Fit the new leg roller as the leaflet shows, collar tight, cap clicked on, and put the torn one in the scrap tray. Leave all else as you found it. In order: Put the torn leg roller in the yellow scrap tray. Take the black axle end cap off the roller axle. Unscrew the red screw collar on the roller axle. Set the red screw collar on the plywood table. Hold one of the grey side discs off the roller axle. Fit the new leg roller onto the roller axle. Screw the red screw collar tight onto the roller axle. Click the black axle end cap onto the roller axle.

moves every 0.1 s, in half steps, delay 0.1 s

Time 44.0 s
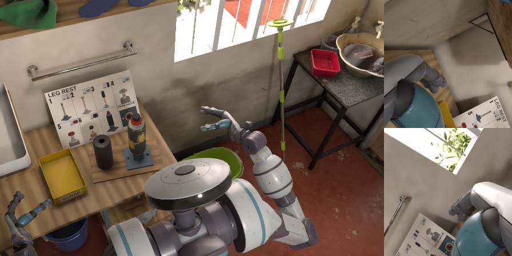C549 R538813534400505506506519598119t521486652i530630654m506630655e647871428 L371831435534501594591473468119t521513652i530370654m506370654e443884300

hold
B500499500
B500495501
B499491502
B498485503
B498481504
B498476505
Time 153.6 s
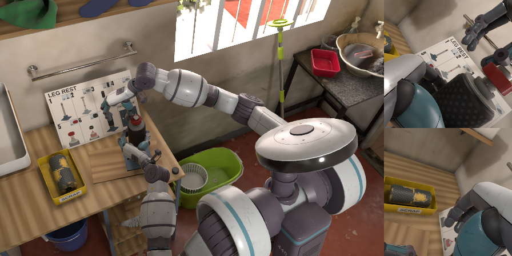C549 R446807528500600500400500499056t523523653i530599655m506600655e581782524 L461835526502516599600500498070t529490653i532400655m507398654e502857363

R539506521t499492500
R544504506t500491500
R544504488t502490500
R535504473t504491500
R522504460t505493500e524508507
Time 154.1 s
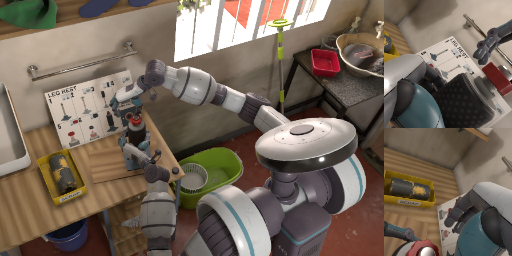C549 R455807532499600500400499499061t517518653i530599655m506600655e589785527 L461835526502516599600500498070t529490653i532400655m507398654e502857363

R507502454t507497501
R491502453t508501501
R477502456498500499500t507505501
R461504464t506509501
R453504480t503512500
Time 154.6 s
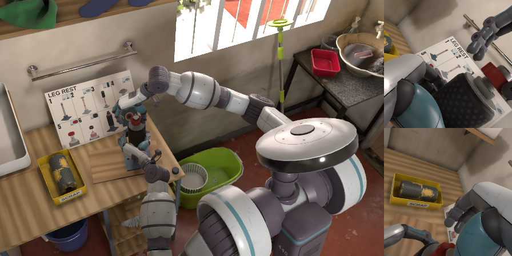C549 R457808522500600500400500499073t523506653i530599655m506600655e591786527 L461835526502516599600500498070t529489653i532400655m507398654e502857363

R449504497t500514500
R452504514t497513499 L497522501
R459504528t494510499
R472504539t493506499
R487504544t494501500
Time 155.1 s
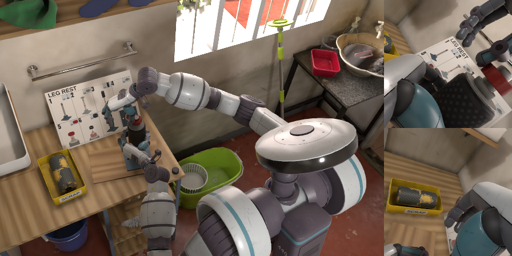C549 R447808521500600500400500499058t526521653i530599655m506600655e582784524 L461835526502516599600500498070t529490653i532400655m507398654e502857363

R503502545t497497500
R517502543t498494501
R528502533t500494501
R539506521t500492501
R544506506t501491501
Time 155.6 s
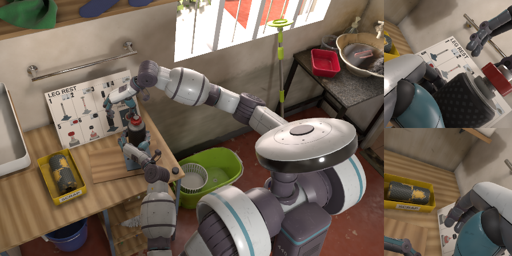C549 R448808531500600500400500499056t521523653i530599655m506600655e583783525 L461835526502516599600500498070t529490653i532400655m507398654e502857363

R544506488t502491500e545510516
R535504473t503492500
R522504460t505494500
R508504452t507498500
R492502451
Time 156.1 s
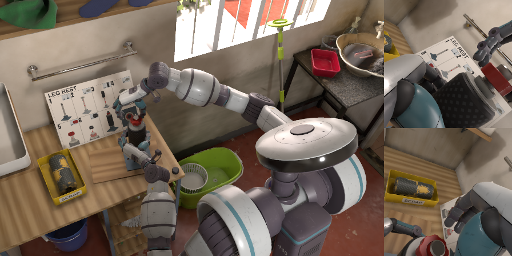C549 R458808529500600501400500498068t517511653i530599655m506600655e593786528 L461835526502516599600500498070t529489653i532400655m507398654e502857363

R476502457t507505501
R461502464t506509501
R454504479t503512501
R450504495t500514500
R452504514t497513499 L498522499
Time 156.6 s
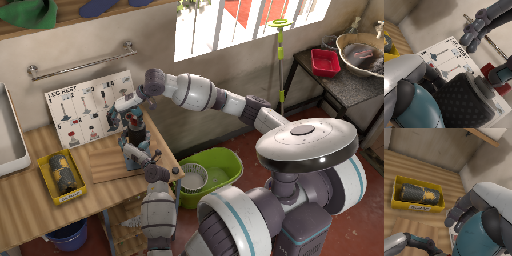C549 R453808519500600500400500499070t528509654i530599655m506600655e588786525 L461835526502516599600500498070t529489653i532400655m507398654e502857363

R459504528t494511499
R472504539t493506499
R487504544t494502500
R497502541t496498500
R500502524t499495501
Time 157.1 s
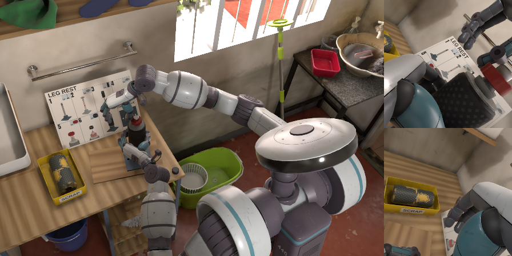C549 R445809525500600500400500499056t522523653i530599655m506600655e580783523 L461836526502516599600500498070t529489653i532400655m507398654e503857363

Rt500494500
hold
Rt501496500
R499502502t501495500
R509500511500498500500
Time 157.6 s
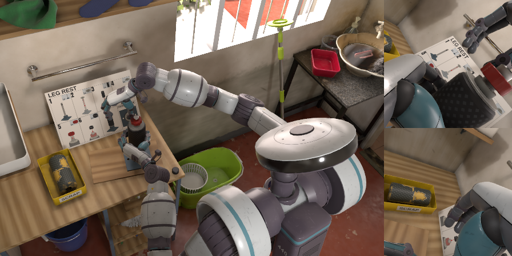C549 R445809528500600500400500499059t520520653i530599655m506600655e580783523 L461836526502516599600500498070t529489653i532400655m507398654e503857363

R523500523t502495501
R537500525500496500500t502493501
R544504513500496500500e541504518
R545504494498494499500t502491500
R542504480t503491500
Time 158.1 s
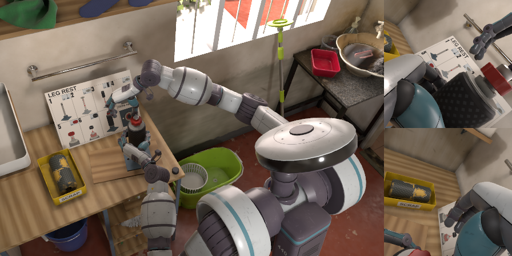C549 R451808532499600501400500496059t520520653i530599655m506600655e586783526 L461836526502516599600500498069t529489653i532400655m507399654e503857363

R529504464498496499500t505493500
R517504453500496500500t506497500
R499504451498496499500t507501500
R485504454498496499500t507506501
R469502460498496499500t505509501
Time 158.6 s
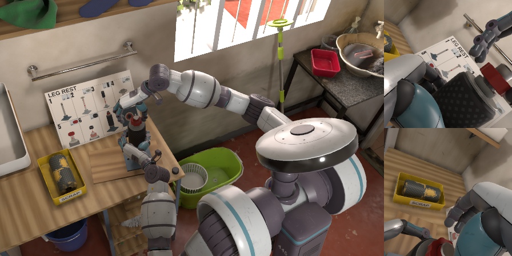C549 R459808524499600500400500492073t520507653i530599655m506600655e593787527 L461836526502516599600500498069t529489653i532400655m507398654e503857363

R458502469500496500500t503512501
R451502487500494500500t500514500 L497520501
R452504504t497513499
R457504521500494500500t495511499 L497522501
R465504534t493506499
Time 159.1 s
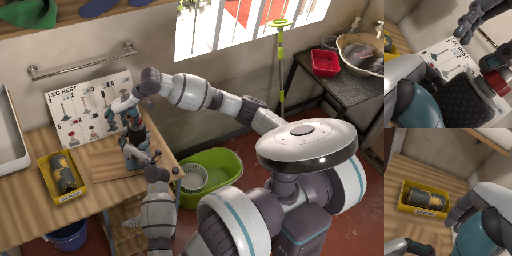C549 R450808518500600500401500488062t528517654i530599655m506600655e584785524 L461836526502516599600500498069t529489653i532400655m507399654e503857363

R479504542500494500500t495502500
R494504544t497497500
R511502541500496500500t499495501
R524502536500496500500t500495500
R535504523500494500500t500494501e535502516
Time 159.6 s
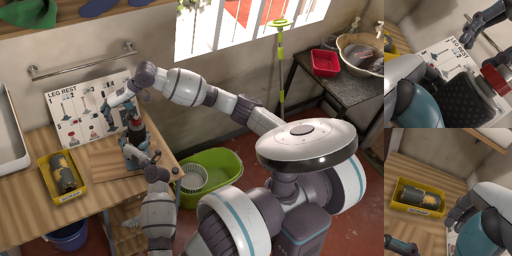C549 R446808527500600500401500484057t521522653i530599655m506600655e580783523 L461836526502516599600500498069t529489653i532400655m507399654e503857363

R543506512500494500500t501493500
R544506496500496500500t502491501
R541504482500496500500t504491500
R531502465
R517504456t507497500
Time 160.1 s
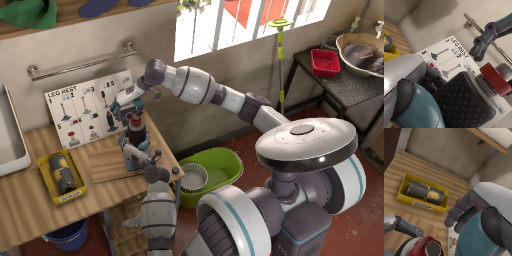C549 R456809529500600501402500479064t517515653i530599655m506600655e589785527 L461836526502516599600500498069t529489653i532400655m507399654e503857363

R499504451t507501501
R483504453t507505501
R469504460t506509501
R457504471t503513500
R450504488t500515500 L497520501
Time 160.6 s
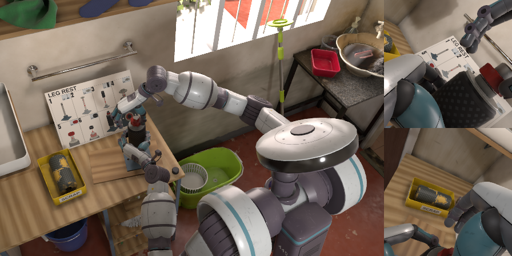C549 R457809519500600501402500479073t525506653i530599655m506600655e589787526 L461836526502516599600500498069t529489653i532400655m507399654e503857363

R451504505t496514499 L497522501
R456504523t494510499
R465504534t492506499
R481504543t495499500
R493504546t497496501
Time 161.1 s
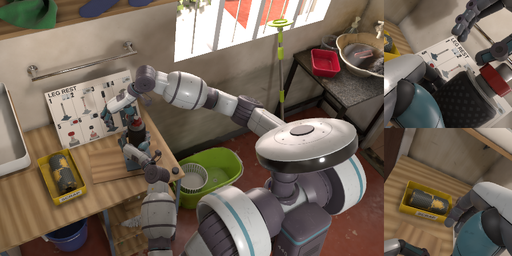C549 R446809520500600500402500479056t524523653i530599655m506600655e579784522 L461836526502516599600500498069t529489653i532401655m507399654e503857363

R509502544t499494501e512490511
R523504537
R535504526500500500500t500494500
R543504515
R543504497t502493500
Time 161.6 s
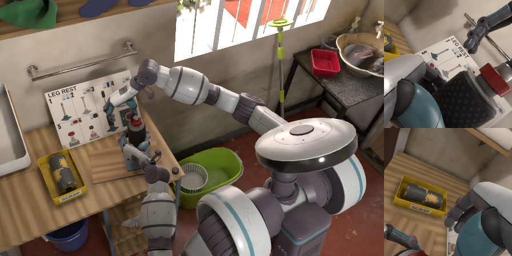C549 R449809529500600500402500479058t519521653i530599655m506600655e582783524 L461836526502516599600500498069t529489653i532401655m507399654e503857363

R541502482t503494500
R529504467t505494500
R516502458t507498500
R498502453t507501501
R483502453t508505501
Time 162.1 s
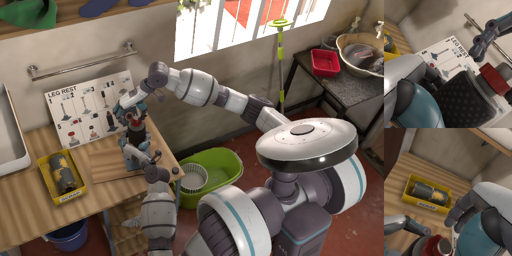C549 R459809525499600501402500479069t518510653i530599655m506600655e591787527 L461836526502516599600500498069t529489653i532401655m507399654e503857363

R469504460t506509501
R456504468t505514500
R448504487t500516500
R449504504t496515499 L497520501
R456504523t494509500
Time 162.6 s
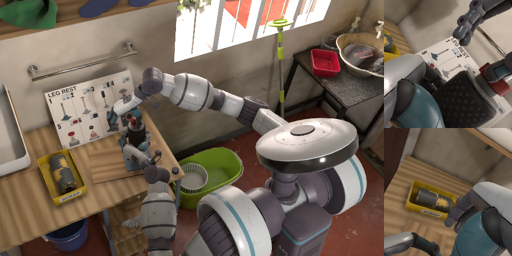C549 R452809516500600500402500479065t529514653i530599655m506600655e585787524 L461836526502516599600500498069t529489653i532401655m507399654e503857363

R465504534t492504500
R471504536t493500500e477480494
R476504529t495497500
R490500537t499495500
R510504553t501495500
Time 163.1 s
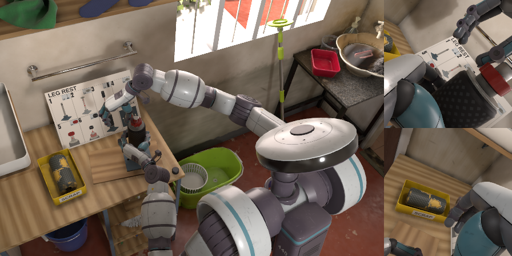C549 R444809523500600500402500479057t520522653i530599655m506600655e577782522 L461836526502516599600500498069t529489653i532401655m507399654e503857363

R534504557
R553502547
R563504521
R566502499t500499500
R559500470
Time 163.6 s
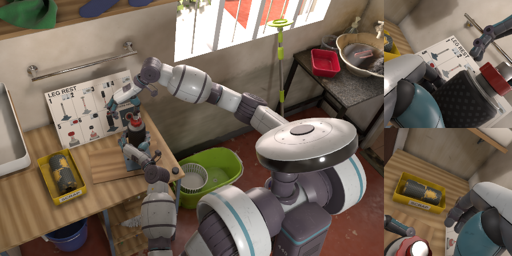C549 R453809533500600500402500479062t521517653i530599655m506600655e585783525 L461837526502516599600500498069t529489653i532401655m507399654e503857363

R548500450
R529500457e530510508
hold
R498502499
hold
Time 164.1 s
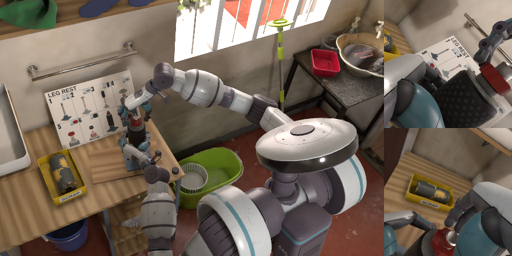C549 R464809525499600501402500479062t521517653i530599655m506600655e597787528 L461837526502516599600500498069t529489653i532401655m507399654e503857363

hold
hold
R499504502t500501500i500499500m500498500
R498508503t500505500i500495500m500495500
Rm500494500
Rt500505500i500495500m500494500
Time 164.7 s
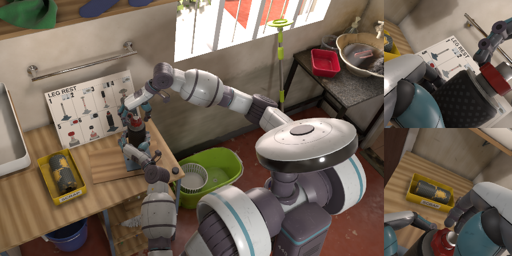C549 R464809525500600500402500479060t521518653i530598655m506598655e596787528 L461837526502516599600500498069t529489653i532401655m507399654e503857363

Rt500504500i500495500m500494500
Rt500504500i500495500m500494500
Rt500504500i500495500m500494500
Rt500504500i500499500m500494500
R499502502t500504500i500501500m500494500
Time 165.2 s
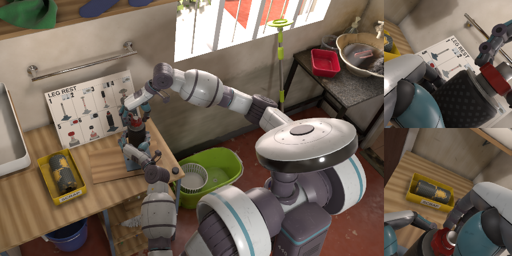C549 R464810525500600500402500479045t521525653i530591655m506588655e596788528 L461837526502516599600500498069t529489653i532401655m507399654e503857363

Rt500504500i500501500m500499500
Rt500506499i500493499m500497499
Rt502520496i500484497m500492497
Rt503532490i499476494m500487495
R499502502500508500500t503532490
R499502502500520500500t503530491i499479495
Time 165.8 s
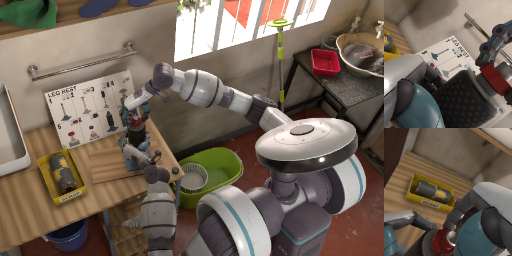C549 R464810525500600500402500479038t522529653i530589655m505585655e596788528 L461837526502516599600500498069t529489653i532401655m507399654e503857363

R496502502500530500500t503531491i499479494
R496502502500534500500t505534489i499476493m501487495
R496502502500534500500
R497502505500536500500
R497502505500536500500
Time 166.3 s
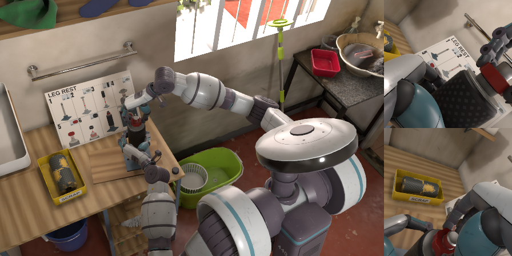C549 R464810525500600500400500502038t519529653i530588654m505585654e598789528 L461837526502516599600500498069t529489653i532401655m507399654e503857363

R497502505500536500500
R495502504500536500500
R497502505501536498500t510535489i499478494
R497502505501530498500
R497502505500522500500
